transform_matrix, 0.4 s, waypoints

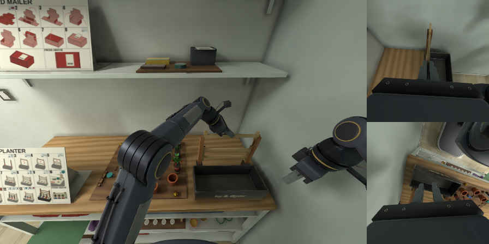R 274 -358 333, 16 8 -98, -43 90 0, 21. L 505 -240 322, -1 -74 -67, -100 0 1, 5. Base. Camera 59 -3 720, 81 -1 -59, -1 -100 0
right matrix: -0.890 -0.428 0.158 0.274 -0.421 0.904 0.077 -0.358 -0.176 0.002 -0.984 0.333; gripper: 0.021
left matrix: 0.004 -1.000 -0.010 0.505 -0.671 0.004 -0.741 -0.240 0.741 0.010 -0.671 0.322; gripper: 0.005
base: 0.000 0.000 0.000

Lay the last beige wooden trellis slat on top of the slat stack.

right matrix: -0.890 -0.428 0.158 0.274 -0.421 0.904 0.077 -0.358 -0.175 0.002 -0.985 0.333
left matrix: -0.001 -1.000 -0.005 0.505 -0.671 0.005 -0.742 -0.240 0.742 0.002 -0.671 0.287; gripper: 0.000
